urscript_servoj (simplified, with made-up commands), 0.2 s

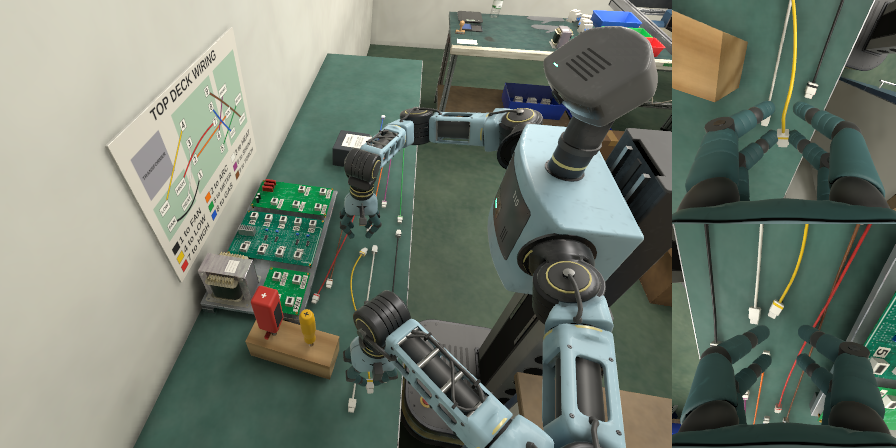R joints 72 28 -73 103 76 -102 61, 438 -64 72, -1 0 -100, 98 19 -1, 29, tips 19 -23 131, 19 23 131, -19 22 131, -19 -23 131. L joints 70 87 -71 129 89 -88 55, 366 325 85, 3 -2 -100, -97 -23 -2, 18, tips 18 17 131, 19 -17 131, -19 -13 130, -19 11 131. Torso joints 662. Base. Camera 379 620 822, 12 -67 -73, -98 -18 0
right: servoj([1.2554, 0.4826, -1.2717, 1.7938, 1.3339, -1.7757, 1.0569])
right: rq_move(189)
right: set_thumb([0.019, -0.023, 0.131])
right: set_index([0.019, 0.023, 0.131])
right: set_middle([-0.019, 0.022, 0.131])
right: set_ring([-0.019, -0.023, 0.131])
left: servoj([1.2266, 1.5204, -1.2327, 2.2479, 1.5480, -1.5435, 0.9609])
left: rq_move(215)
left: set_thumb([0.018, 0.017, 0.131])
left: set_index([0.019, -0.017, 0.131])
left: set_middle([-0.019, -0.013, 0.130])
left: set_ring([-0.019, 0.011, 0.131])
set_torso([0.662])
set_base([0.000, 0.000, 0.0000])

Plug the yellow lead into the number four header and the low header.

right: servoj([1.2568, 0.3568, -1.2980, 1.7175, 1.3013, -1.7599, 1.0733])
right: set_thumb([0.019, -0.022, 0.131])
right: set_index([0.019, 0.022, 0.131])
left: servoj([1.1566, 1.5653, -1.2847, 2.2173, 1.4903, -1.4613, 0.8921])
left: set_middle([-0.019, 0.028, 0.099])
left: set_ring([-0.019, -0.030, 0.098])
